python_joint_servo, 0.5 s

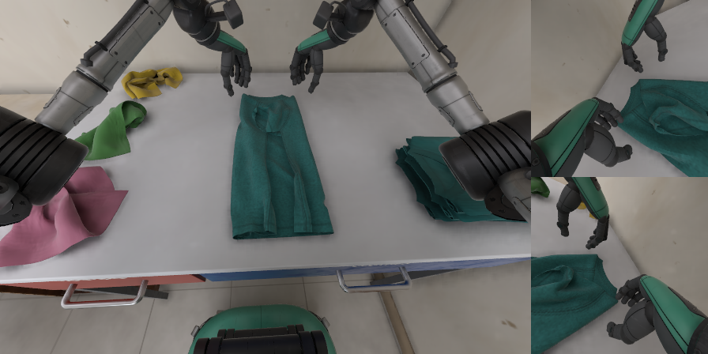R joints 92 26 -47 65 65 -78 -7, 724 -142 899, 0 0 -100, 82 57 0, 43, tips 15 18 124, 21 76 125, 4 75 125, -12 76 122, -28 78 110. L joints 95 17 -53 65 62 -77 3, 710 44 900, -1 -1 -100, -81 58 0, 42, tips 15 -18 125, 21 -75 125, 4 -75 125, -12 -76 122, -28 -78 109. Torso joints 120. Base. Head -3 36. Camera 215 -5 1140, 60 -4 -80, -5 -100 2
right.servo_j([1.614, 0.452, -0.822, 1.132, 1.128, -1.362, -0.124])
right.gripper.move(0.043)
right.move_thumb(0.015, 0.018, 0.124)
right.move_index(0.021, 0.076, 0.125)
right.move_middle(0.004, 0.075, 0.125)
right.move_ring(-0.012, 0.076, 0.122)
right.move_little(-0.028, 0.078, 0.110)
left.servo_j([1.656, 0.302, -0.917, 1.132, 1.085, -1.342, 0.044])
left.gripper.move(0.042)
left.move_thumb(0.015, -0.018, 0.125)
left.move_index(0.021, -0.075, 0.125)
left.move_middle(0.004, -0.075, 0.125)
left.move_ring(-0.012, -0.076, 0.122)
left.move_little(-0.028, -0.078, 0.109)
torso.move(0.120)
base.move(0.000, 0.000, 0.000)
head.move(-0.052, 0.621)

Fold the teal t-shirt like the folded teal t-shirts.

right.servo_j([1.647, 0.342, -0.843, 0.945, 1.102, -1.292, -0.188])
right.gripper.move(0.042)
right.move_thumb(0.015, 0.017, 0.124)
right.move_index(0.021, 0.075, 0.125)
right.move_ring(-0.012, 0.077, 0.122)
right.move_little(-0.028, 0.079, 0.110)
left.servo_j([1.720, 0.124, -0.924, 0.769, 1.074, -1.225, -0.111])
